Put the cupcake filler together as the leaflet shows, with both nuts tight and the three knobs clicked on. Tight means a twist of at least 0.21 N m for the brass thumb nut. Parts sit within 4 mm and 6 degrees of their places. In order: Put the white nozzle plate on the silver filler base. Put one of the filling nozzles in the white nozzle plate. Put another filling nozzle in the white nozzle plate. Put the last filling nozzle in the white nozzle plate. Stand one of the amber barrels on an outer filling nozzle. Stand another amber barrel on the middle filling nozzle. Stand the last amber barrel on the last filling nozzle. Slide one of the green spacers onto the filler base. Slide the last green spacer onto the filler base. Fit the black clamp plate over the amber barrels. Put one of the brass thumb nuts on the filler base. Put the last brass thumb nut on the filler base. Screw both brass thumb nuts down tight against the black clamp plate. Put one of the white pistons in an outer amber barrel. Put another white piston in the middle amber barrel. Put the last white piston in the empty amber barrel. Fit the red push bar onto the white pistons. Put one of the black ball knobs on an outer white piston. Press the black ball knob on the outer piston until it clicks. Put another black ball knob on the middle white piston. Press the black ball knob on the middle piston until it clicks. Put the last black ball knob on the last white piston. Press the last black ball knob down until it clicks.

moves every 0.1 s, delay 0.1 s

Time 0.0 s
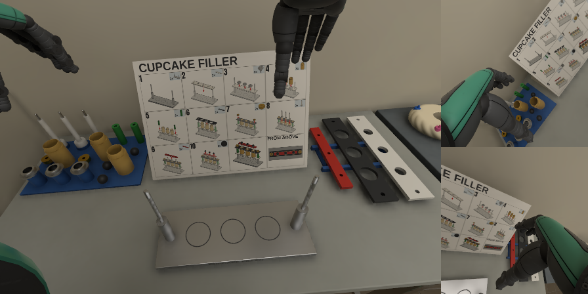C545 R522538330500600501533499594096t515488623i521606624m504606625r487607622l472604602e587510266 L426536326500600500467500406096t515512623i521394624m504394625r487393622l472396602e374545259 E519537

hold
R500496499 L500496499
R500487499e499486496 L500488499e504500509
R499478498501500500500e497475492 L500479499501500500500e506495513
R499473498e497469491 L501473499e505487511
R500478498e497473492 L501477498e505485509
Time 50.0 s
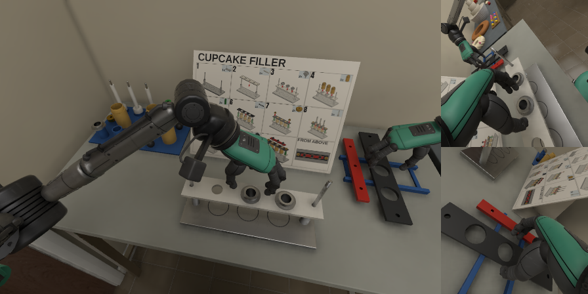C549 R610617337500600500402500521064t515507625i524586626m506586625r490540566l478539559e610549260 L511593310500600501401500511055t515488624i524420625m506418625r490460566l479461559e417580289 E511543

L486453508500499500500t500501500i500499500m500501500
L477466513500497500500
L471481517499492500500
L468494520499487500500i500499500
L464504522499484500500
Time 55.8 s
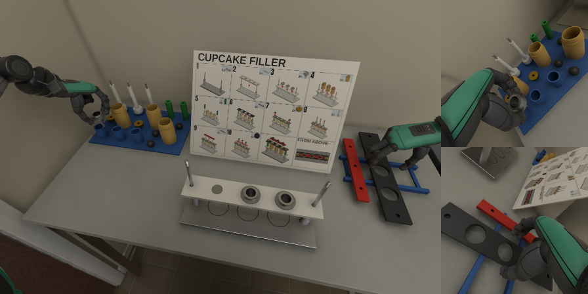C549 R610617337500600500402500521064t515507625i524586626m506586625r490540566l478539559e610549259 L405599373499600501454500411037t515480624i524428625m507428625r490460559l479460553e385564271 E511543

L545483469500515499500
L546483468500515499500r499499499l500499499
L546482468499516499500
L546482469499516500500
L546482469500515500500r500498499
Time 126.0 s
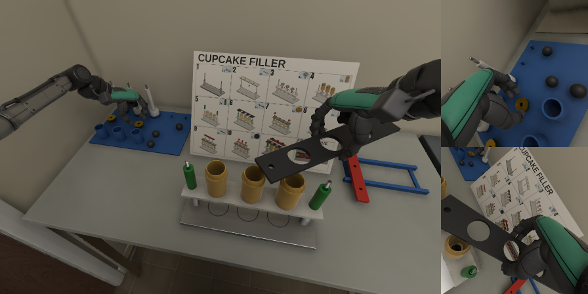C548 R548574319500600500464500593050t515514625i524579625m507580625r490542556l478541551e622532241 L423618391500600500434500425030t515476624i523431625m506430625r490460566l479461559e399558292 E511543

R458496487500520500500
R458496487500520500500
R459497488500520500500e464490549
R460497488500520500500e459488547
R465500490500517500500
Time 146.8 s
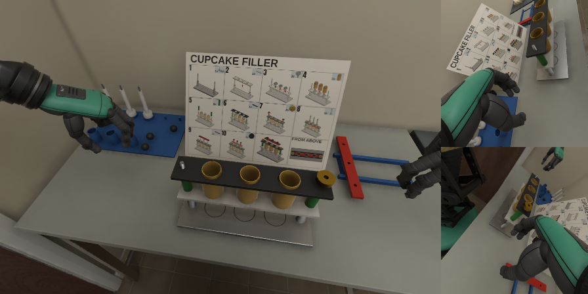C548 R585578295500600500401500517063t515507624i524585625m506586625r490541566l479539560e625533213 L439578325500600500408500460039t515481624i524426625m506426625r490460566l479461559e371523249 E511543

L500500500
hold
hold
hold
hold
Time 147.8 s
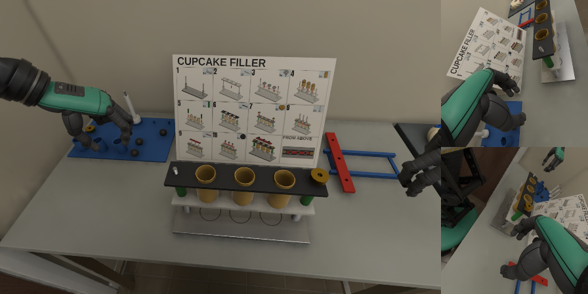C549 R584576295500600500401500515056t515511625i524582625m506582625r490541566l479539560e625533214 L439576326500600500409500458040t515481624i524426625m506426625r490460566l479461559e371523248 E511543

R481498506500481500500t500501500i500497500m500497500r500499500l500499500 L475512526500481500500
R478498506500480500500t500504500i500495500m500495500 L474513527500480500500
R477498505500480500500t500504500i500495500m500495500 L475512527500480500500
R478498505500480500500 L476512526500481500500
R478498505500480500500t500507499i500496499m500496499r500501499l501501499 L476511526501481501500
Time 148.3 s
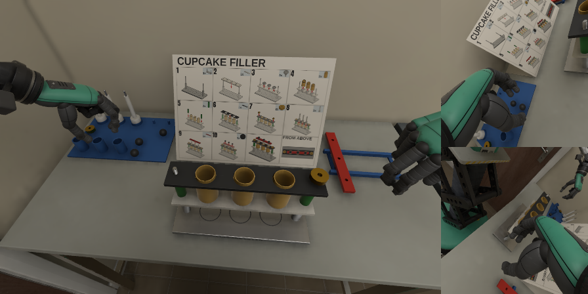C549 R574575297500600500402500482045t515516625i524576626m506576625r490540566l478538560e625534228 L427582339500600499428500431040t515481624i524425625m506426625r490460566l479461559e372523250 E511543

R478498505500480500500t500501500i500499500m500499500r500501500l501501500 L475512527501480501500
R478499505500480500500 L475512527500480500500
R478499506500481500500t500499500e489498531 L475512526500481500500
R478498506500481500500 L475511527501481501500
R478497505500480500500 L475511527501481501500
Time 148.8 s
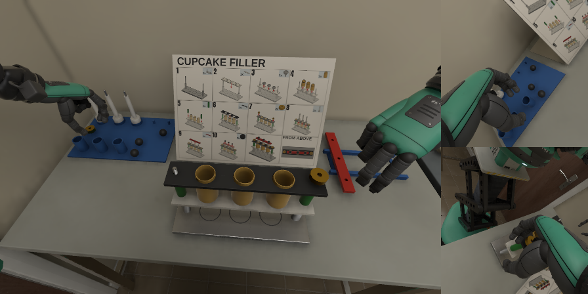C548 R562574300500600500415500448040t515519624i524574625m506574625r490541566l479539560e620535244 L413588353501600499457500410040t515481624i524425625m506426625r490460566l479461559e372528255 E511543

R478498505500480500500 L476512527500480501500
R478499505500480500500 L476512527500480501500
R478499505500480500500 L476512527501480500500
R478498505500481501500 L475511527501481500500
R478498505500481501500e479497527 L475511527501481501500
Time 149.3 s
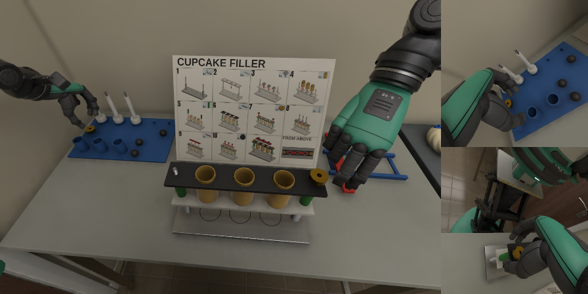C548 R551573303501600500439500421039t515520624i524574626m506574625r490541566l479539560e612536260 L400595367501600500491500400040t515481624i524425625m506426625r490460566l479461559e374536263 E511543

R480499505500481500500e479496524 L475511527500481501500
R485502504500486500500 L476511528500480501500
R491503502501492500500 L477509527501481501500
R497504500 L481511522501483501500
L485513517501485501500
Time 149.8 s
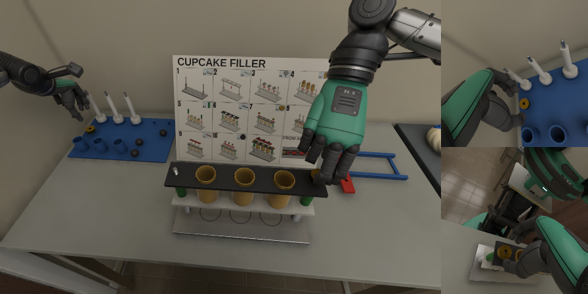C548 R542574305500600500463500407039t515520624i524574626m506574625r490541566l479539560e603535270 L387601381501600500526499404040t515481624i524425625m506426625r490460566l479461559e381547274 E511543

L490525512500490501500
L494535508
L497533503
L499522501
L500510500
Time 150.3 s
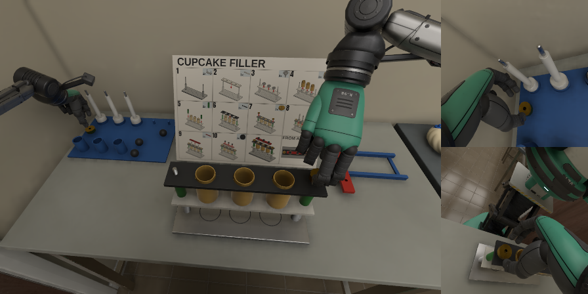C548 R542574306500600500464501407039t515520624i524574626m506574625r490541566l479539560e603535271 L382615387500600499541499409040t515481624i524425625m506426625r490460566l479461559e387554280 E511543

hold
hold
hold
L500502496
L500504493
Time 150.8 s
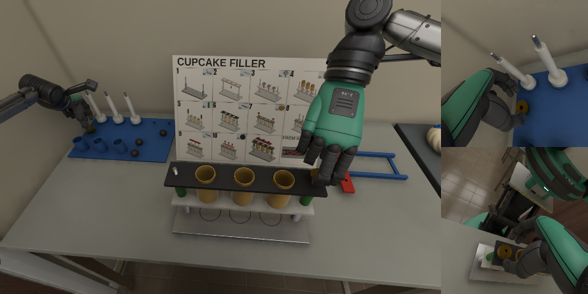C548 R542574306500600501464501407039t515520624i524574626m506574625r490541566l479539560e603535271 L382617387500600500540500409040t515481624i524425625m506426625r490460566l479461559e387555281 E511543

L500506494
L500507498
L500511500
L501513500
L501509500
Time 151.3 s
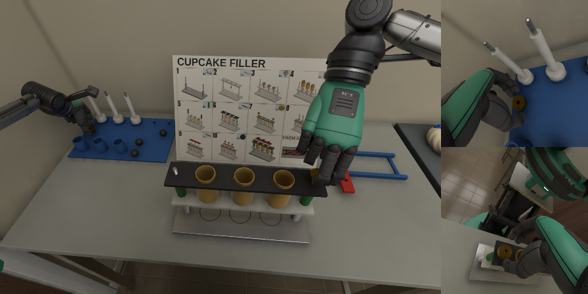C548 R542574306500600501464501407039t515520624i524574626m506574625r490541566l479539560e603535271 L382622385500600500540500409040t515481624i524425625m506426625r490460566l479461559e387556280 E511543

hold
hold
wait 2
Lt500497500i500503500m500503500
Lt500492500i500508500m500505500
Lt500495500i500505500m500505500
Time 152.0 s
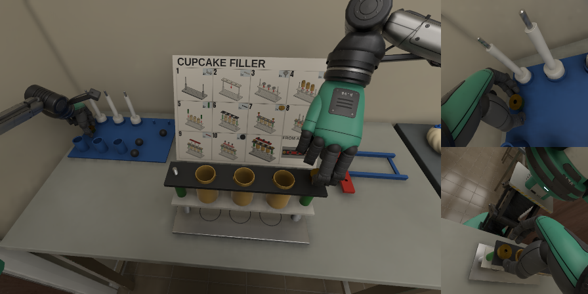C548 R542574306500600501464501407039t515520624i524574626m506574625r490541566l479539560e603535271 L382623385500600500540500409037t515479624i524427625m506428625r490460566l479461559e387557280 E511543

Lt500496500i500505500m500505500
Lt500497500i500505500m500505500
Lt500499500m500501500
Lt501495499i499502499m500502499r500500499
Lt501487497i499504499m500504498r500500497l500499498
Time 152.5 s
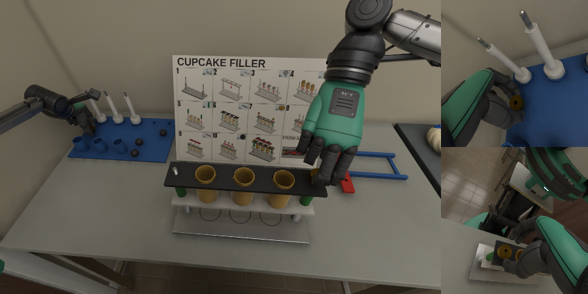C548 R542574306500600501464501407039t515520624i524574626m506574625r490541566l479539560e603535271 L382623385500600500540500409027t515475625i524434626m506433626r490460566l479461559e387557280 E511543

L500498500t502485496i499505498m500506497l501500497
L500492500t501489497i500504498m500505498r500500497l501500497
L500483499t501489497i499507498m500507498r500500497l501499498
L502470497l501500498
L507458495t500488497r500500497l500500498e488481493
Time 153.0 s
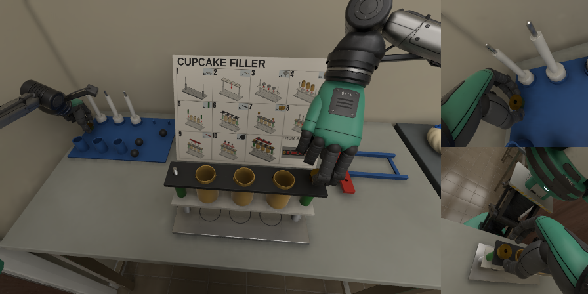C548 R542574306500600500464500407039t515520624i524574626m506574625r490541566l479539560e603535271 L382619385500600500541500409025t515473624i524433625m506433625r490460562l479460556e386556279 E511543

L514454489t500487497l500500498
L521458483500501500500t500485496i499508498m500507497r500499497l500500498
L522469482500508500500t501483495m500508497l500499498
L519481483499514499500r500499498
L520488482499518499500r500499498l500499499
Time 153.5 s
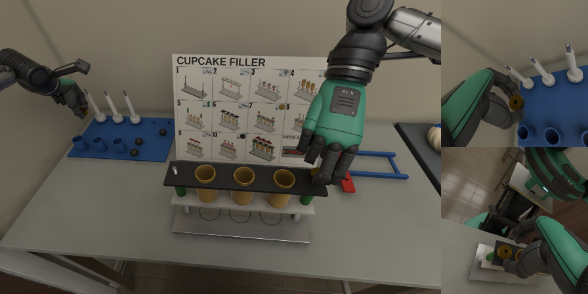C549 R542574305500600501464501407039t515520624i524574626m506574625r490541566l479539560e603535271 L390598378499600501534501406024t515473624i524434625m506433625r490459558l479460552e379546273 E511543

L525489480500519499500
L532489475500519499500
L537489470499519499500t501484496r499499499l500499499
L539488468499520500500
L540488467500520500500
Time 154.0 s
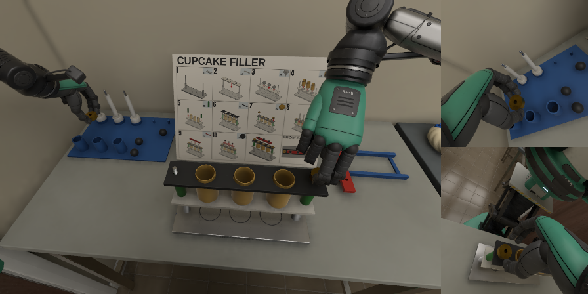C549 R542574305500600500464500407039t515520624i524574626m506574625r490541566l479539560e603535271 L406593366500600500500500400024t515473624i524434625m506433625r490458556l478459551e374537264 E511543

L540488468500520499500
L540488468499520499500
L540487468499520499500
L540487468500520499500
L540487468500520499500
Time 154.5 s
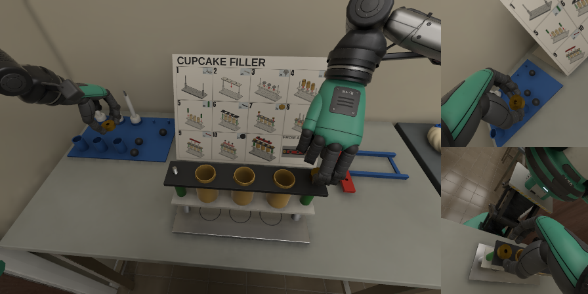C549 R542574305500600500464500407039t515520624i524574626m506574625r490541566l479539560e603535271 L427587349499600500464500407024t515473624i524434625m506433625r490458556l478458551e372529256 E511543

L541487468500520499500
L540487468500519499500
L540488469500519499500
L540488469499520499500
L540487468499520500500
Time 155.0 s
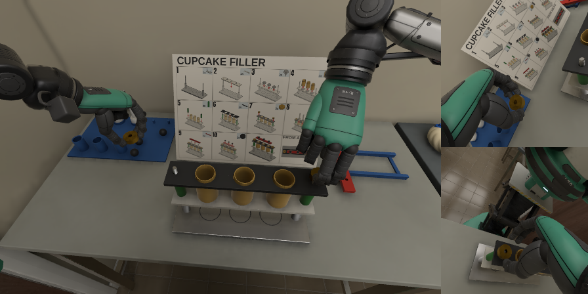C549 R542574305500600500464501407039t515520624i524574626m506574625r490541566l479539560e603535271 L448581332500600500434500425024t515473624i524434625m506433625r490458556l478458551e372527255 E511543

L540487468500520500500
L540488469500520499500
L538489470500519499500
L533490474500517500500
L523497482500511500500
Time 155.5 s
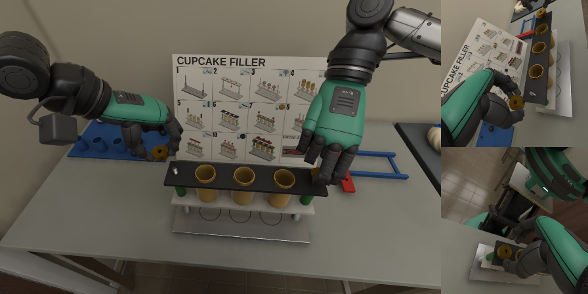C549 R542574305500600501464501407039t515520624i524574626m506574625r490541566l479539560e603535271 L469575316500600500412500453024t515473624i524434625m506433625r490458556l478458551e374534263 E511543

L512503490499505499500
L504504496499502499500
Le500497500
L500500500
R500500500
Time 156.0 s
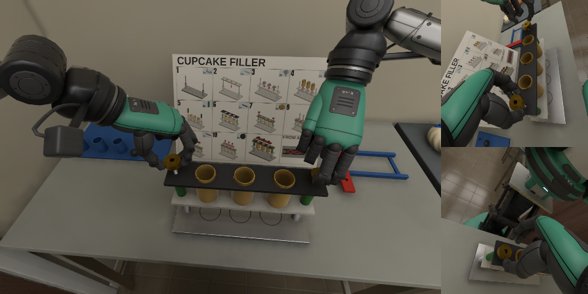C549 R542574305500600501464501407039t515520624i524574626m506574625r490541566l479539560e603535271 L473576312500600500408500460024t515473624i524434625m506433625r490458556l478458551e376539267 E511543

hold
R500501500t500502500i500498500m500498500 L500500500
R501506499t500505499i500497499m500497499l500500499 L499502501
R501512499t500502500i500498500m500498500l500499500 L499505501
R501514499t500505499i500497499m500497499r500500499l500500499 L499506501
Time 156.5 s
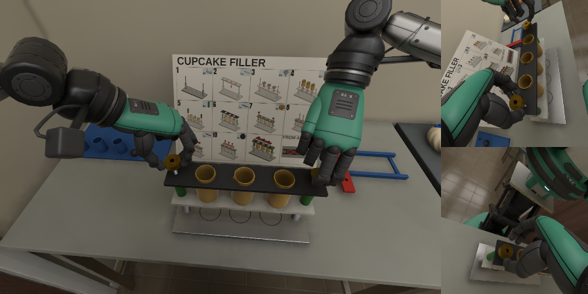C549 R542576305500600501464501407034t516523624i524572625m506572625r490541566l479539559e603535271 L473576312500600500408500460024t515473624i524434625m506433625r490458556l478458551e376538267 E511543

R500512500t499498500i500501500m500501500r500499500l500500501 L500507500
R500508500i500501500m500501500 L500508500
R500505500t500497501 L500508499
R500503499t500499501 L500505500
hold
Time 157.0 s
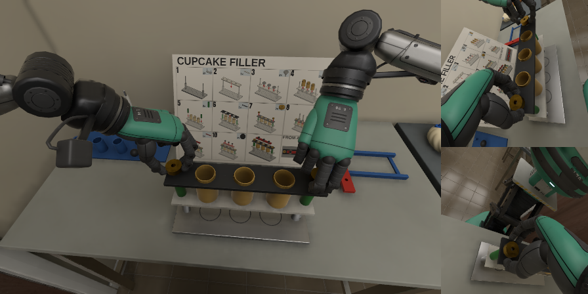C549 R542581305500600500464501407036t515521624i524572625m506572625r490540566l479539560e603538270 L473581312500600500408500460024t515473624i524434625m506433625r490458556l478458551e376539267 E511543

R500500500l500500499 L500500500
hold
Rt500504500i500498501m500498501 L500500500500501500500t501487497i499506499m500506498r500499500
Rt500506500i500496501m500496501 L500500500500505500500t500496499i500502499m500502499r500499500
R500499500500502500500t500505500i500495500m500495500 L500500500500513500500t500499500i500501500m500501500r500501500
